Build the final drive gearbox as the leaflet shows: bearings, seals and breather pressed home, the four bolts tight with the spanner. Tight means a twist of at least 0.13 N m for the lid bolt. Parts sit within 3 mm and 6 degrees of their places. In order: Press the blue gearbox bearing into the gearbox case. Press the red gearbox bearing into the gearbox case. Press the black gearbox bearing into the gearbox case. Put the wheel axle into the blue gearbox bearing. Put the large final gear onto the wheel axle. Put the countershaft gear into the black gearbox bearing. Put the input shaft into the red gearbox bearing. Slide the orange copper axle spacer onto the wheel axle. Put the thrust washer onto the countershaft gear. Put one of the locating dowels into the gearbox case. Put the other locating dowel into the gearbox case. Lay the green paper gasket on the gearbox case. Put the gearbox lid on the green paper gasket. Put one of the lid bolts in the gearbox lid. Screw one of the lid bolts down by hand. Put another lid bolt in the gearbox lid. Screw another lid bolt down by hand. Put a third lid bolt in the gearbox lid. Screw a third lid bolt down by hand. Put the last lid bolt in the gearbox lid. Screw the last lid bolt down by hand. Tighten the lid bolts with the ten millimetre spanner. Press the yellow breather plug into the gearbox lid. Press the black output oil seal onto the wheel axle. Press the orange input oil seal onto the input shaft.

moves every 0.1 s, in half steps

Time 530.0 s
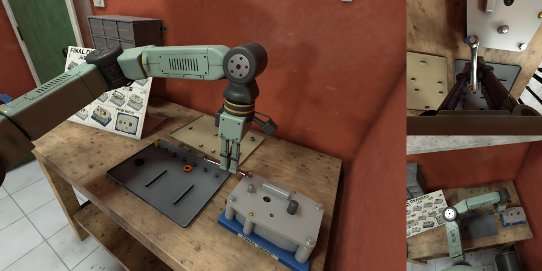C532 R523581348499600500453500412010e443535387

R505500509499524499500
R507500510500528500500
R507500510501526499500
R508500509501528499500
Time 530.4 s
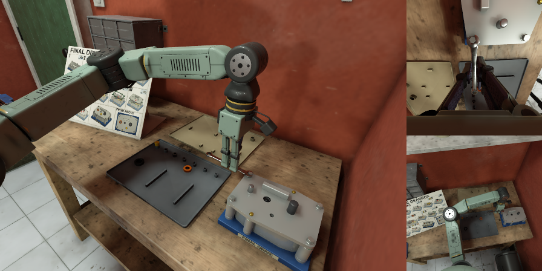C532 R524581351500600500437500422010e443536387

R508500509500528500500
R508500509500528500500
R510500507501526499500
R507500504501518499500
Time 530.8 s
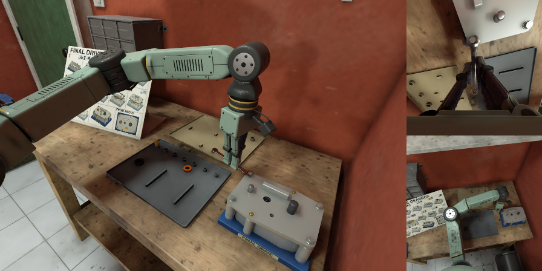C532 R526581353500600500423500437010e445537387

hold
hold
R499500499500496500500
R497500497500490500500
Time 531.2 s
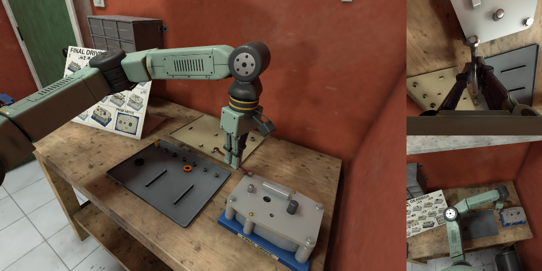C532 R526581353500600500422500438010e445537386

hold
hold
hold
R500480500
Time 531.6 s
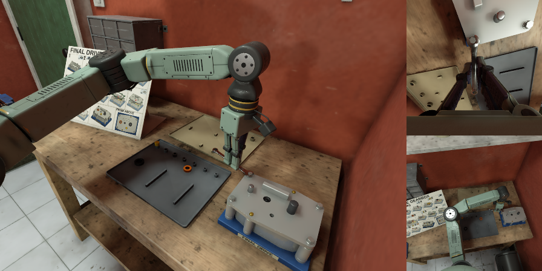C532 R526581352500600500424500435010e444537387

R496462501
R481462507
R462476515
R436498523499498501500
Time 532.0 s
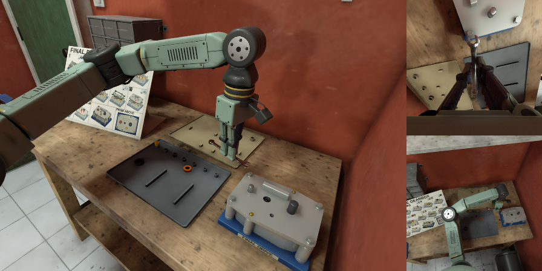C532 R522574354500600501424501435010e441534388

R416518531
R403524538499498501500
R397524540e389494535
R397522538499498501500e386492526
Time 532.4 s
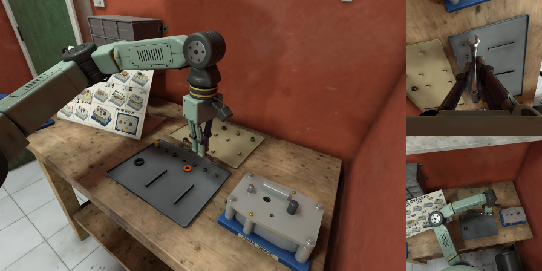C532 R502579361500600500425500434010e420535396

R396520539e385506522
R399522539499498501500
R399526539
R406524535499496501500
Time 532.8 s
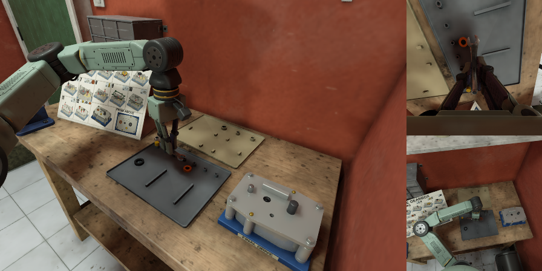C532 R479584370501600500426500433010e395538399

R417520530
R436514523500498503500
R452510516
R473504509
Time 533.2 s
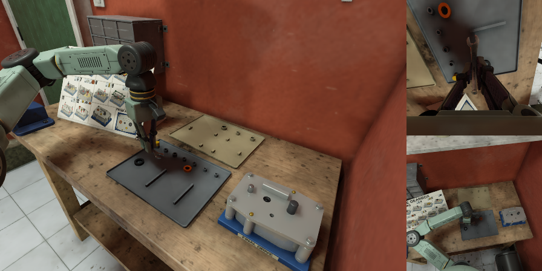C532 R464587375500600500427500432010e378542398

hold
hold
hold
B499500501
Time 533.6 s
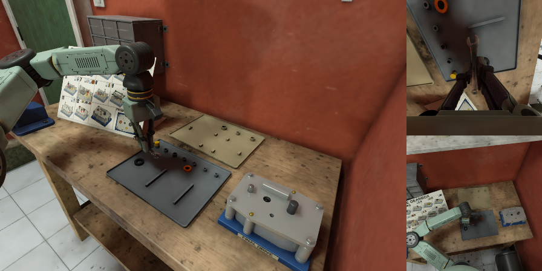C532 R463587375500600500427499432010e377542398

B493498511
R500500500 B484494528
B475490543
B470488550
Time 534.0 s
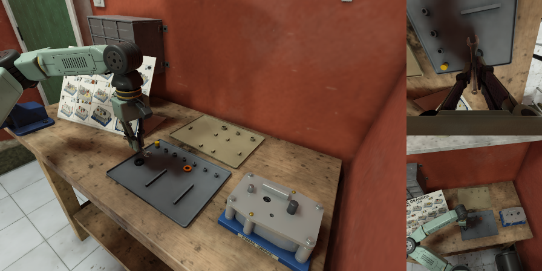C532 R453588376499600499432499426010e366542392

B472489547
B479492536
B490496517
hold
